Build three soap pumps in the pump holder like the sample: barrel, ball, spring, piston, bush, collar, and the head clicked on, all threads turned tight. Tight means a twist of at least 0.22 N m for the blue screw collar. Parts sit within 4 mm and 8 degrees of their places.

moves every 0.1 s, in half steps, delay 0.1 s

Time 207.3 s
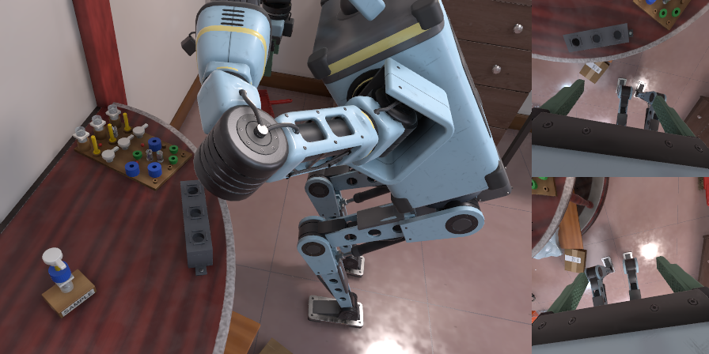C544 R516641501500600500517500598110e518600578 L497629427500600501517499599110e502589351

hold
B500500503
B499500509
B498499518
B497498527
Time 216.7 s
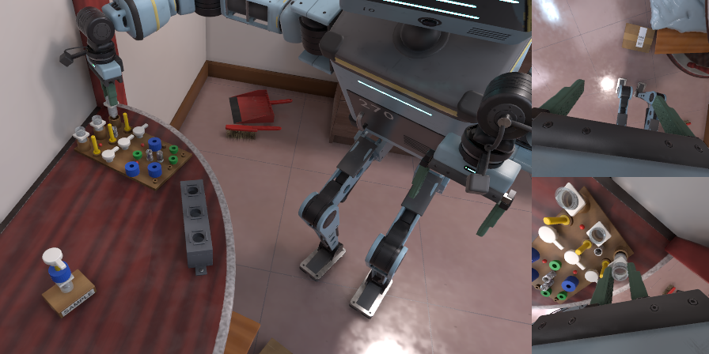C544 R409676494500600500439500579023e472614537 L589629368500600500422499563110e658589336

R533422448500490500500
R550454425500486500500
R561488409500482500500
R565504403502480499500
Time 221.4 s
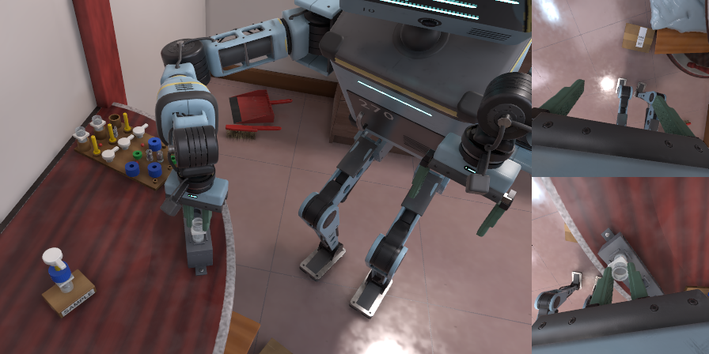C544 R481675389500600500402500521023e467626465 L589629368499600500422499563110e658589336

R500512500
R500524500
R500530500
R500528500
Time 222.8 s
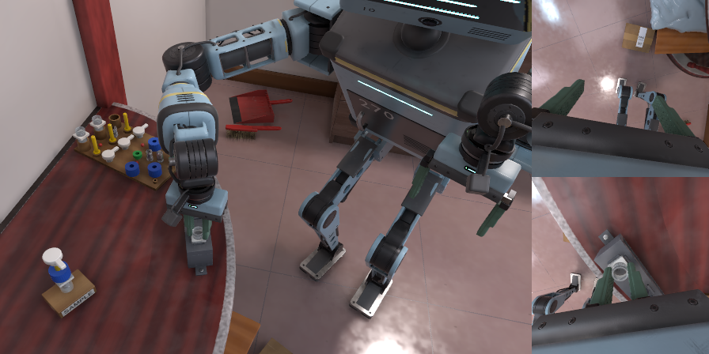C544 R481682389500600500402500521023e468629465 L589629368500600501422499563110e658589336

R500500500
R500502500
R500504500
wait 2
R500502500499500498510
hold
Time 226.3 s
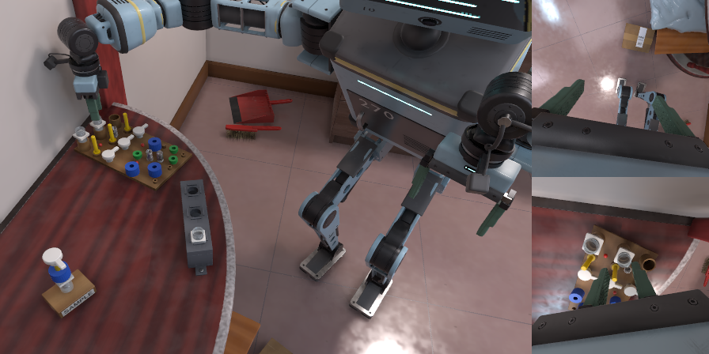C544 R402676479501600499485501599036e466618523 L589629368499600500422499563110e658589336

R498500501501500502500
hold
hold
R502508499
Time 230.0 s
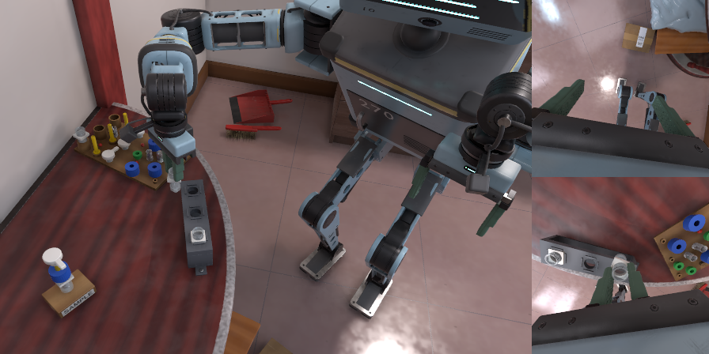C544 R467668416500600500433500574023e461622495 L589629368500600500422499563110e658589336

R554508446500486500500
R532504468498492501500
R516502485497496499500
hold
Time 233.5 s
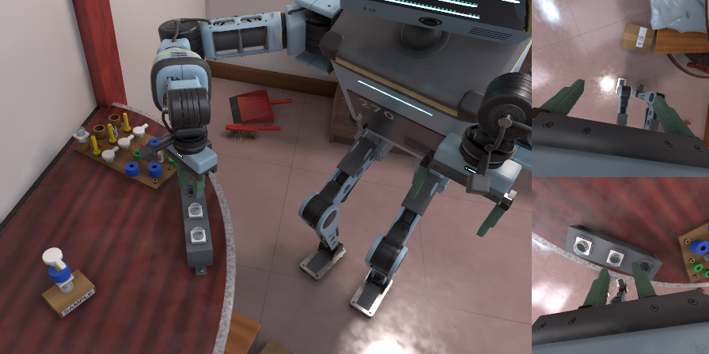C544 R474666408499600500429499570036e462623483 L589629368499600501422499563110e658589336

R412496565502532499500e496492571
R408514566502534499500e499496569
R406518567500534500500
R409518568500532500500
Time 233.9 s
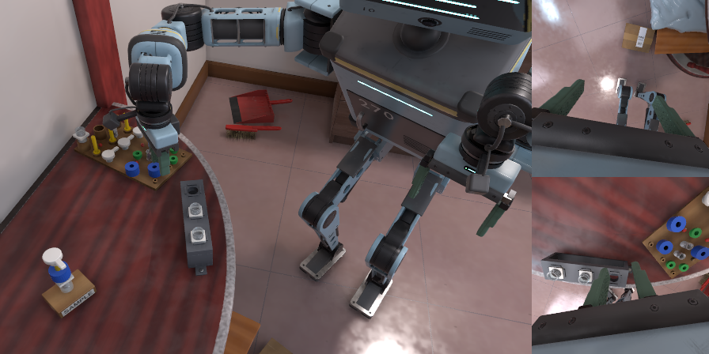C544 R457665421500600501446499584036e461620497 L589629368499600501422499563110e658589336

R409518568500534500500
R408516566500534500500
R406516567500534500500
R407518569501532502500e504492526
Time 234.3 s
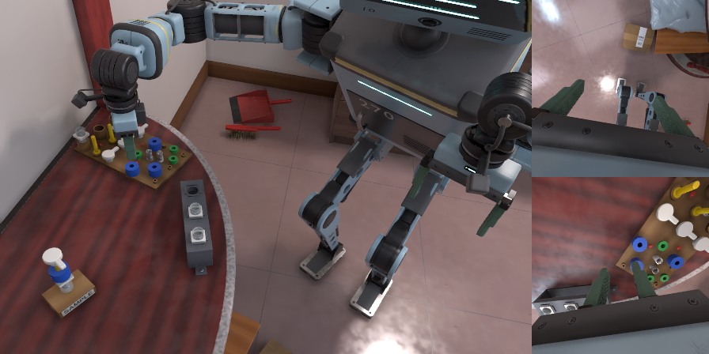C544 R436669436501600500469500595036e462620508 L589629368499600501422499563110e658589336

R407518569501532502500
R406516567499534503500
R408518566500534500500
R410516566500532500500
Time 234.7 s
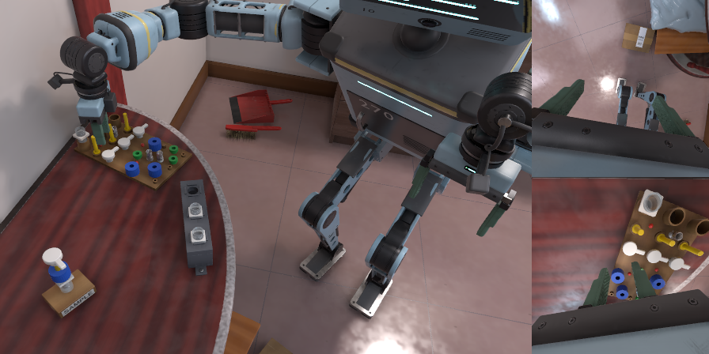C544 R416673451500600500494500600036e463619512 L589629368499600500422499563110e658590336

R416514561501530502500
R431512549501524502500
R454508531501516502500
R476504516501510502500
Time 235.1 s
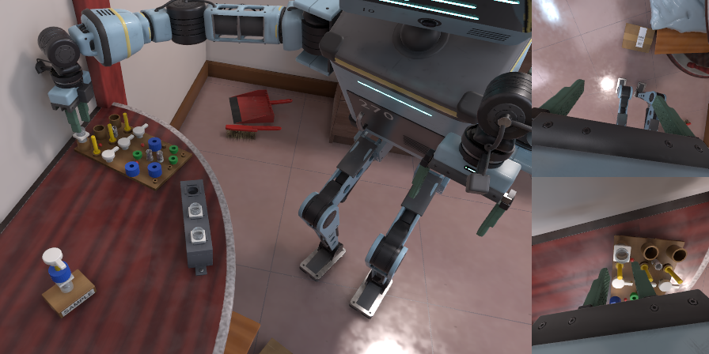C544 R397676466501600500518500598036e462621507 L589629368499600500422499563110e658590336

R491500504
hold
hold
hold
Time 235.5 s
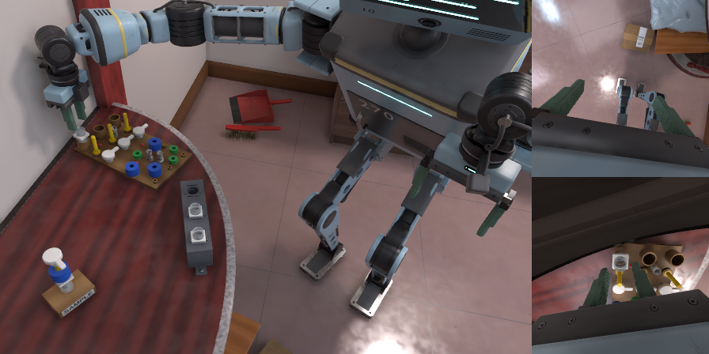C544 R395676467500600500521500598036e462621505 L589629368499600500422499563110e658590336

R500508500
R502518499
R502528499
R502530499
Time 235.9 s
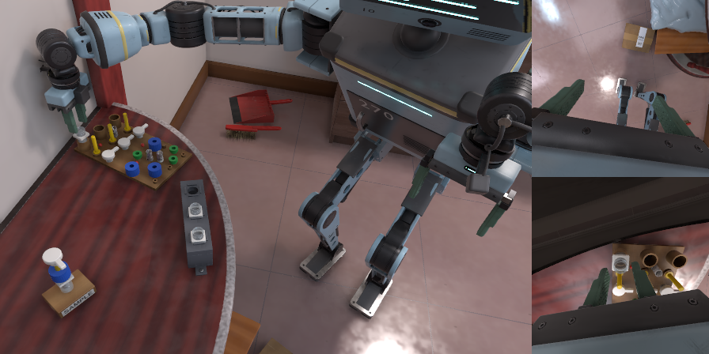C544 R395679467500600500521500598036e462621505 L589629368499600500422499563110e658590336

R502526499
R502518499
hold
R500502500
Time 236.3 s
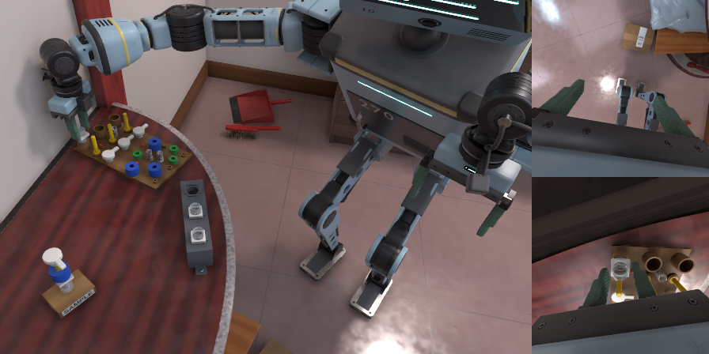C544 R395684467500600500521500598036e462624505 L589629368499600500422499563110e658590336

R500500500500500500484
Re500492500
hold
hold
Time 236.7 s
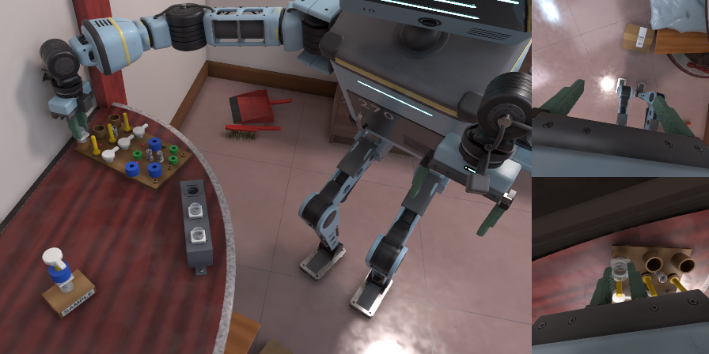C544 R395684467500600500521500598023e462623505 L589629368499600500422499563110e658589336

hold
hold
R500484500
R500464500
R499434498
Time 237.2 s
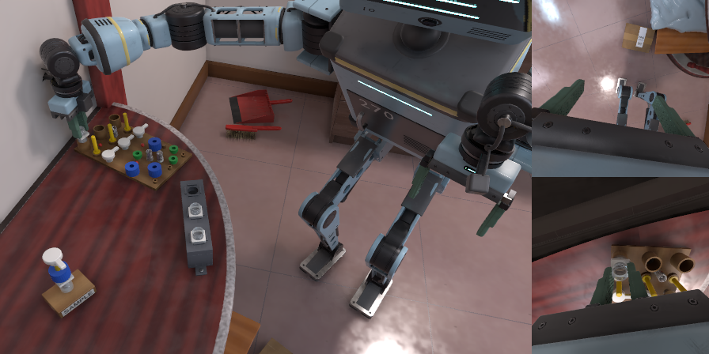C544 R395683467500600500521500598023e462622505 L589629368500600501422499563110e658589336

R505410496500498500500
R530410484500492500500
R560428468500486500500
R583464454500480500500
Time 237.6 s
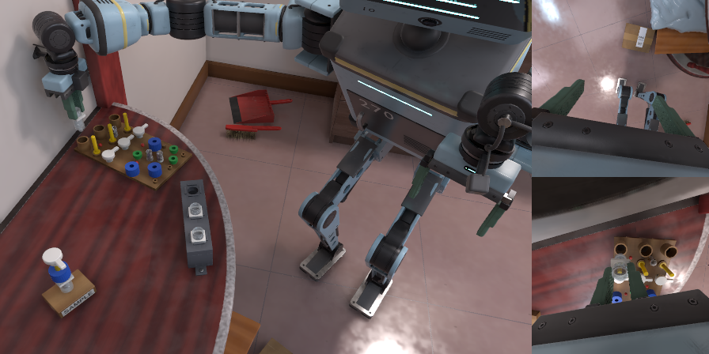C544 R398666465500600500518500598023e462617508 L589629368499600500422499563110e658589336

R599498446499474498500e508498536
R606516441499472498500e506500526
R606516441499474498500e503502512
R608516442501474497500
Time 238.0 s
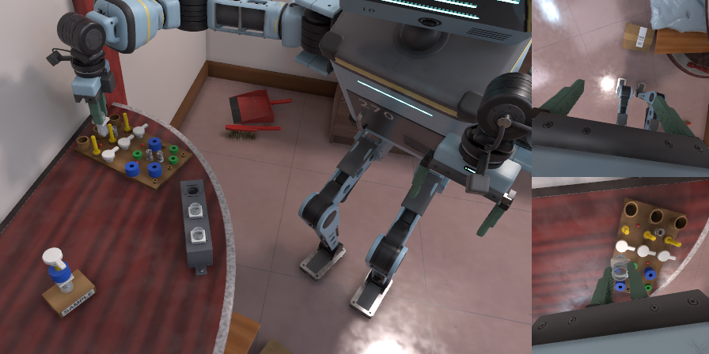C544 R415662456500600500503500600023e464616516 L589629368500600501422499563110e658589336

R608516440499474498500
R608518440499474498500
R606516441499474498500
R604514442499472498500
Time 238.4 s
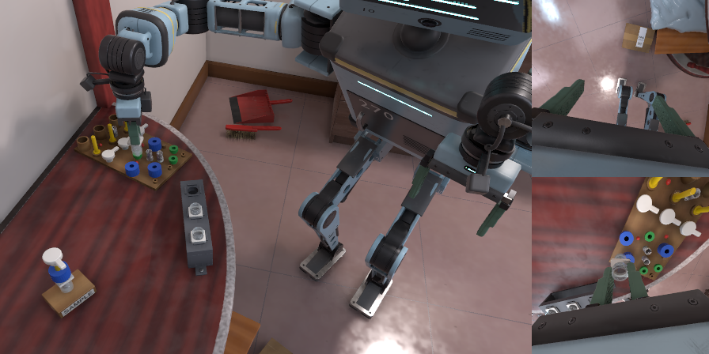C544 R438665443499600500483500599023e463618515 L589629368499600500422499563110e658590336

R604516442499474498500e492512454
R599514446499476498500e493508449
R589512452499478498500
R565510464499482498500
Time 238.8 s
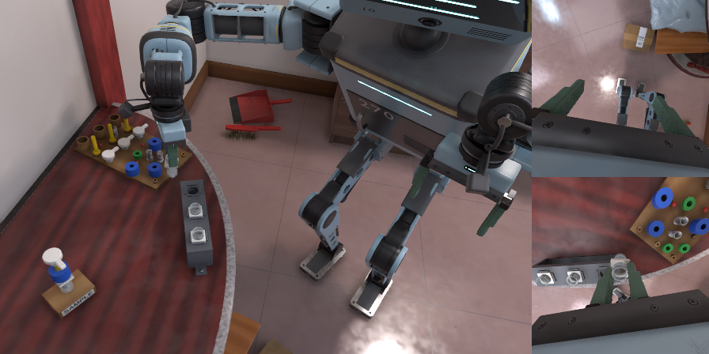C544 R464668429499600500462500592023e462620505 L589629368500600500422499563110e658589336

R541506478499490498500
R520502490500496500500
hold
hold
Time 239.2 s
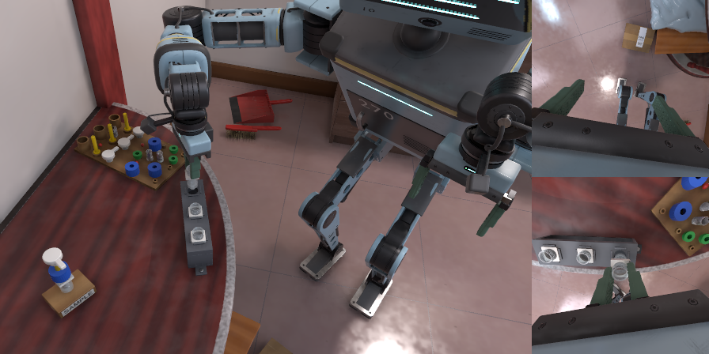C544 R474670423500600500454500589023e461622499 L589629368500600500422499563110e658589336

hold
hold
R498514501
R498526501
R500526500
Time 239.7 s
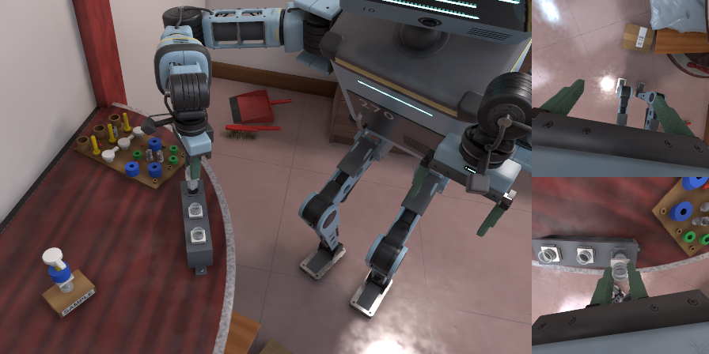C544 R474670423500600500454500589023e461623499 L589629368499600500422499563110e658589336

R500518500
hold
hold
hold
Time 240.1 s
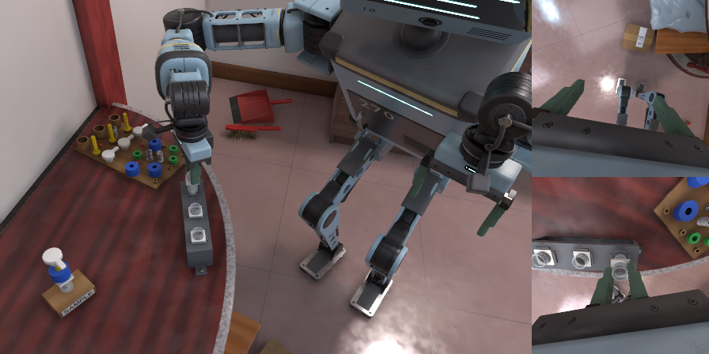C544 R474674423500600500454500589023e462624499 L589629368499600500422499563110e658589336

R499500498
R501494497
hold
R500498500
R498506501
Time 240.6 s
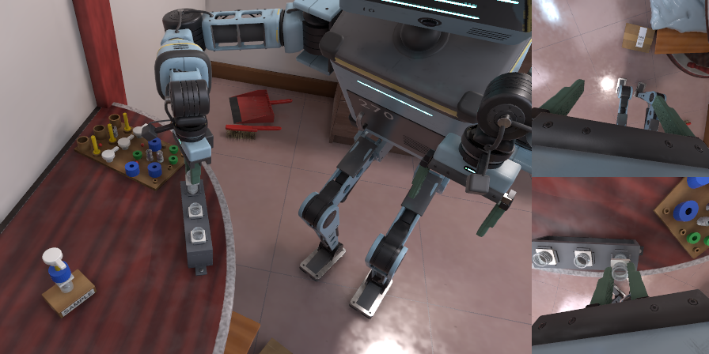C544 R474674423500600500454500589023e462624499 L589629368500600501422499563110e658589336

R500510500
hold
R500502500
hold
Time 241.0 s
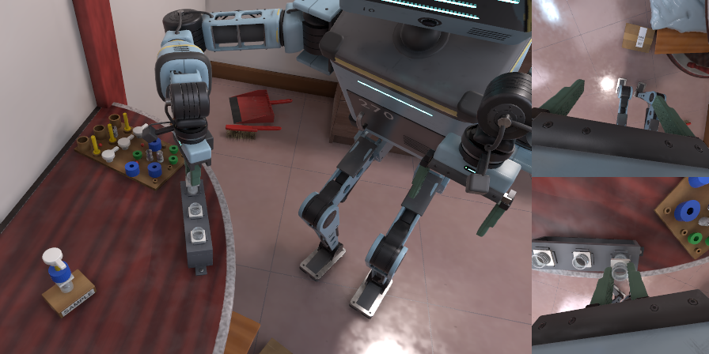C544 R474675423500600500454500589023e462625499 L589629368499600500422499563110e658589336

hold
R501512502
R501524502498500501500
R501528502
R500528500
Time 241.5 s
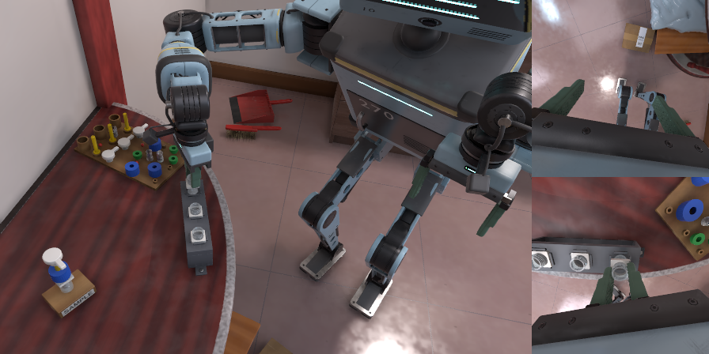C544 R474678423499600500454500589023e462626499 L589629368499600500422499563110e658589336

R500522500
R500518500
hold
hold
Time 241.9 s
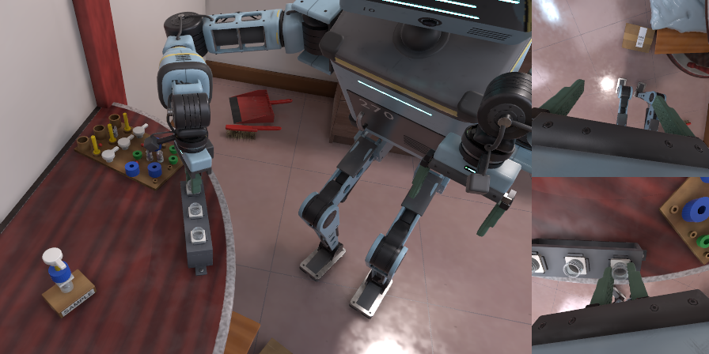C544 R474682423499600499454500589023e462627500 L589629368499600500422499563110e658589336

R502502499
hold
R502502499500500500510
hold
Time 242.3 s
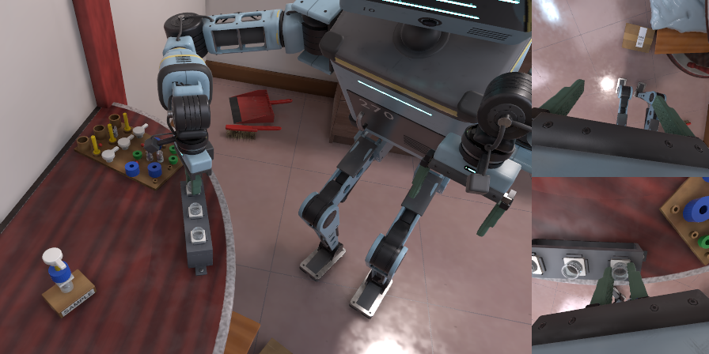C544 R474683423499600499454500589025e462628500 L589629368499600500422499563110e658589336

hold
R500500500
R500498500
R500484500e497486499
R498462501
R496428501
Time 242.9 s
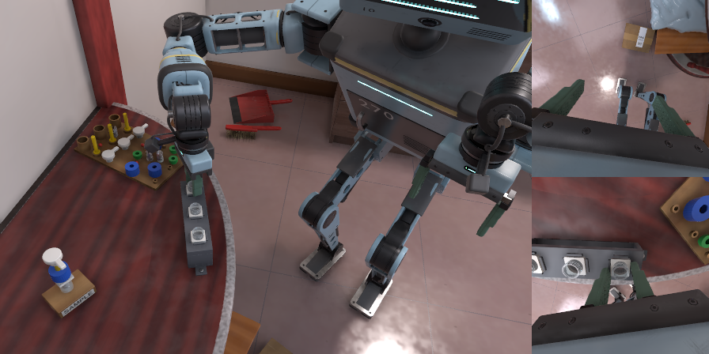C544 R474682423499600499454500589033e462626500 L589629368500600501422499563110e658589336

R492408507500500500489
R471428535500504500500
R446466564502506499500
R433510580502508499500
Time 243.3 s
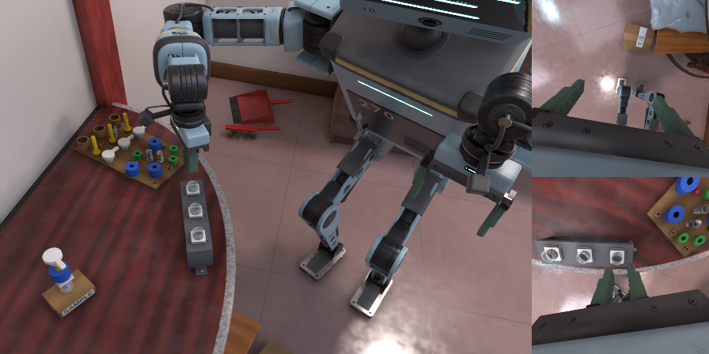C544 R471665426499600499455500589022e462620503 L589629368499600501422499563110e658589336

R429542586500508500500
R429554586500508500500
R429554586502508499500
R429554586502508499500
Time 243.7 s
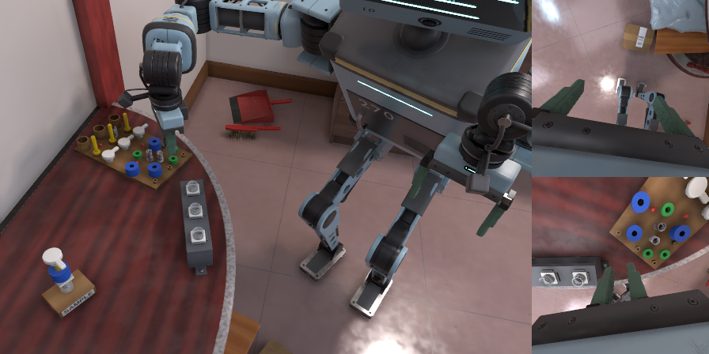C544 R456672445499600499460500592022e466619522 L589629368499600501422499563110e658589336

R429554586500510500500
R432550583500508500500
R438546576500508500500
R453534555500506500500
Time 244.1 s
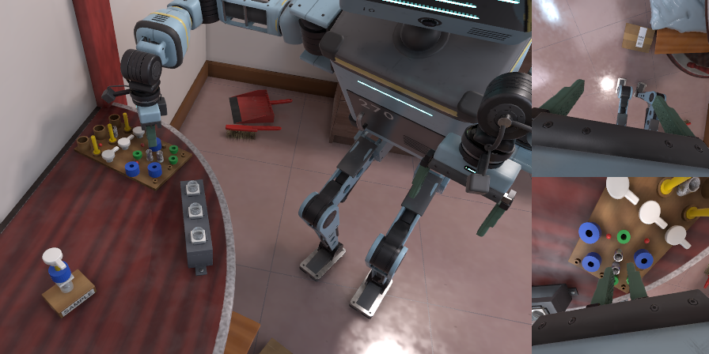C544 R440684464500600500466500594022e471616534 L589629368499600501422499563110e658589336

R471522535
R487510516
hold
hold
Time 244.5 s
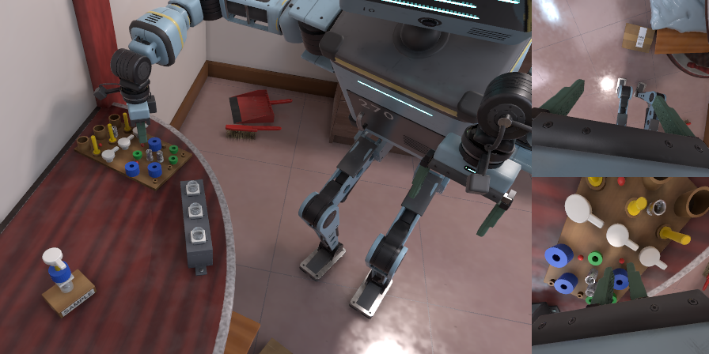C544 R433689473500600500469500595022e472616536 L589629368499600501422499563110e658589336

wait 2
R496508501500502500500
R494516502
R496526501
R498530501
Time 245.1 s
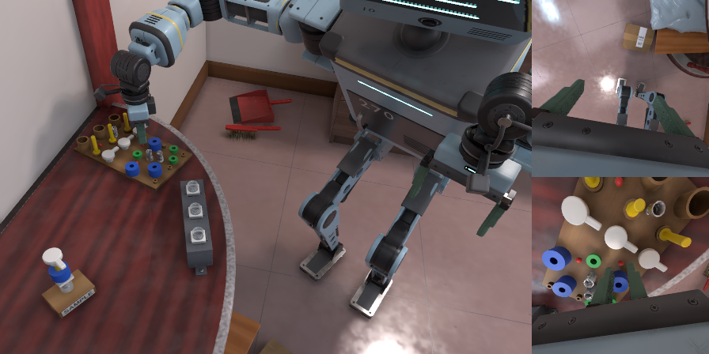C544 R432690473500600500470500595022e472616536 L589629368499600500422499563110e658589336

R498528501
R500520500
hold
R500502500
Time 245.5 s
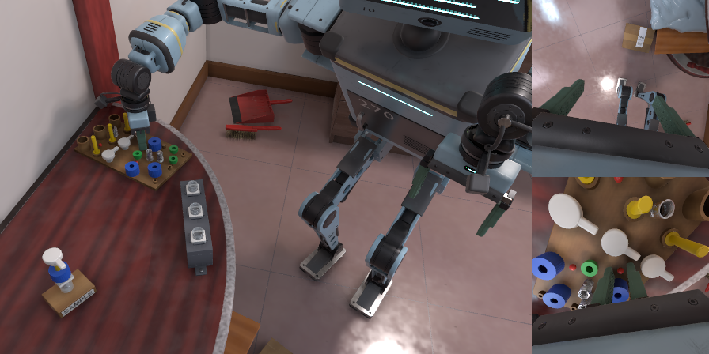C544 R432697473500600500470500595022e472618535 L589629368499600500422499563110e658589336

R500500500500500500487
hold
hold
R500500500500500500497
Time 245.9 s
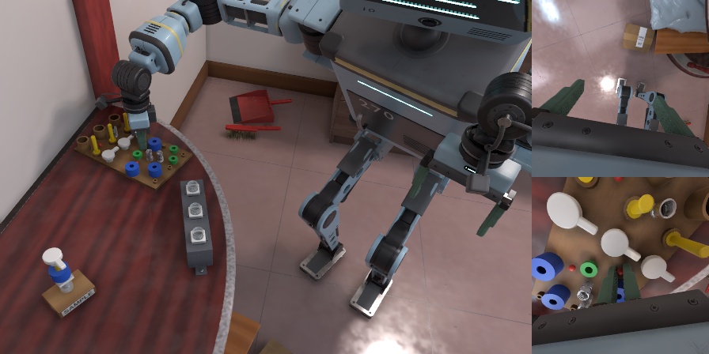C544 R432697473500600500470500595009e472618535 L589629368499600500422499563110e658589336

hold
hold
R500482500
R500460500
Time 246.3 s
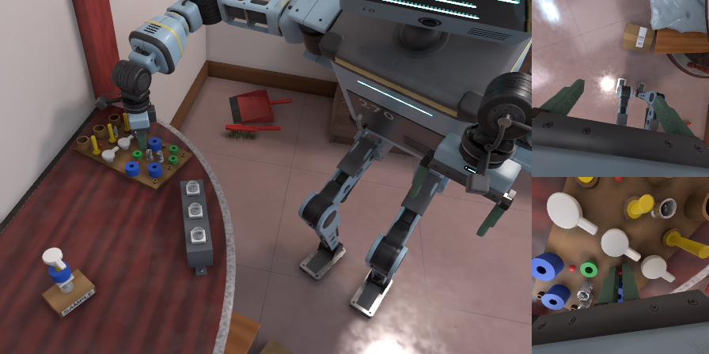C544 R432697473500600500470500595008e472618535 L589629368499600500422499563110e658589336

R499428498
R505404490
R522408463
R540430433e482502471
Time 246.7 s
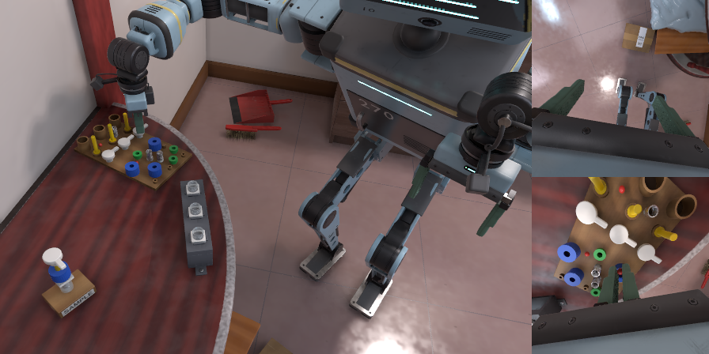C544 R432682472500600500470500595008e473615537 L589629368500600500422499563110e658589336

R554466408e473512448
R560494395e468520431
R563506393e469522422
R563506393e472522419
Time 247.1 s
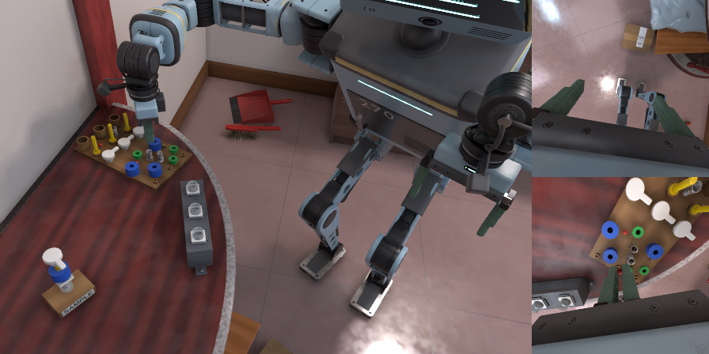C544 R445673450500600500469500595008e468617527 L589629368500600500422499563110e658589336

R564508391
R564508391
R563506392498500501500
R563506393
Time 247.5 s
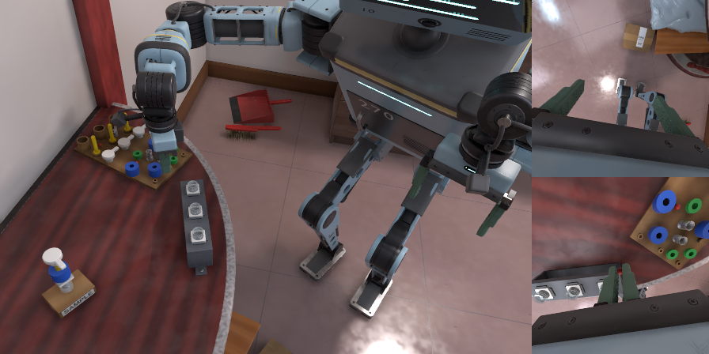C544 R459674426500600500469500595008e462622506 L589629368500600500422499563110e658590336

R563506392e504514389
R563506392e511508386
R558506397e518508394
R556506407
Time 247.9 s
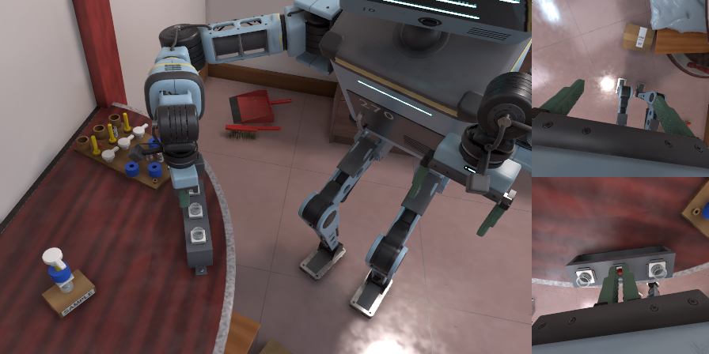C544 R473676402500600500470500595008e463626482 L589629368500600500422499563110e658589336

R541504430
R526504457
R512508480
R502512495
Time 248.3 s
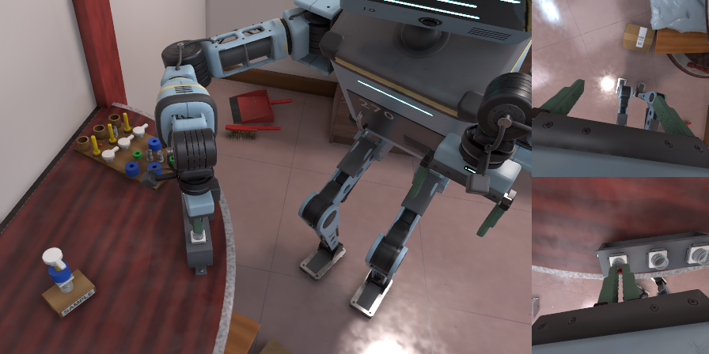C544 R481677389500600500470500595008e467628465 L589629368500600500422499563110e658589336

R498508501
hold
hold
R500500500500500500511
hold
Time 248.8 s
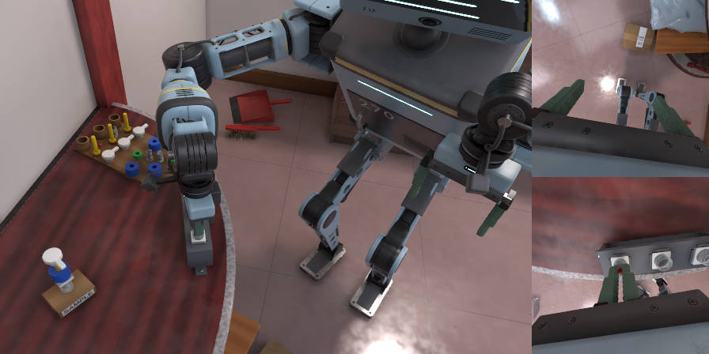C544 R481678389500600500469500595008e468628465 L589629368499600500422499563110e658589336

hold
hold
R500492500
R499476503
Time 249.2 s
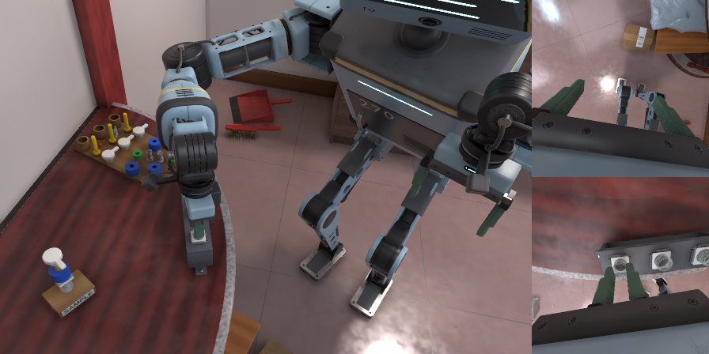C544 R481678389500600500469500595019e468628465 L589629368499600500422499563110e658589336

R485472521500490500503
R459486555500474500500
R439504580500460500500e474490586
R432516594500454500500e477490599
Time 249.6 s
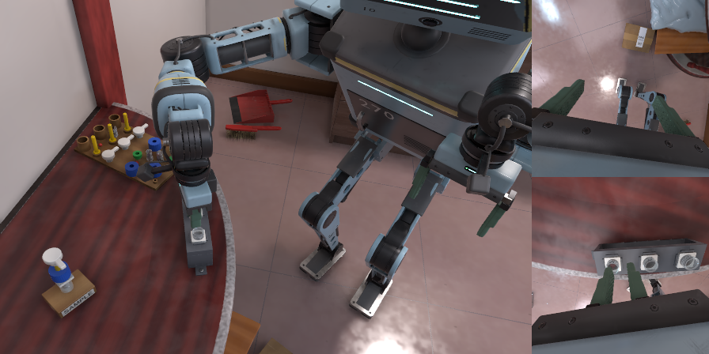C544 R477674394500600500461500592022e465627471 L589629368499600501422499563110e658589336

R430522596500452500500e485494603
R429524597502450499500e492494600
R427524598502450499500e499492595
R429522597500452500500e504490591
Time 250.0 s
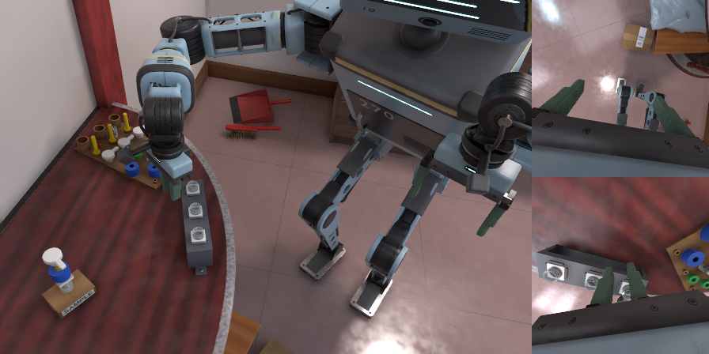C544 R461678415500600500430500572022e462625493 L589629368499600501422499563110e658589336

R429522597500452500500e508488585
R427522598502450499500
R428522595502452499500
R432522589500454500500
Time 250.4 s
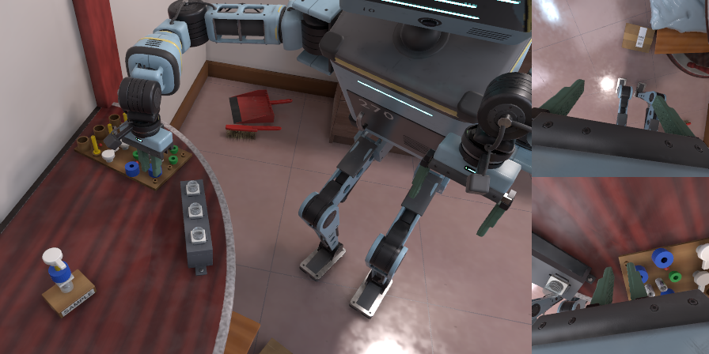C544 R445683437501600500409501541022e463622512 L589629368499600501422499563110e658589336

R445518573501462502500
R464510551501474502500
R481506527500486500500
R491502510
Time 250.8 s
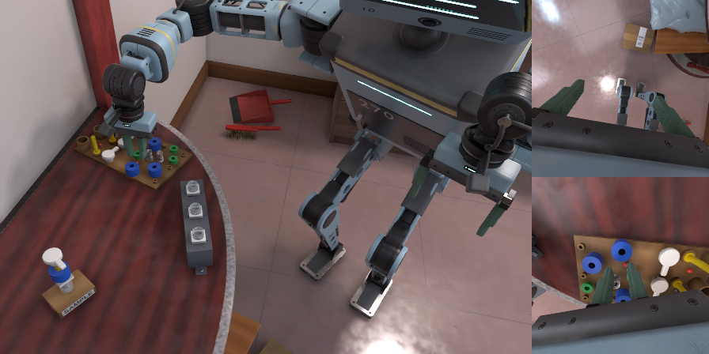C544 R433687453500600500401500515022e466621522 L589629368499600500422499563110e658589336

hold
hold
R502510499
R500522500
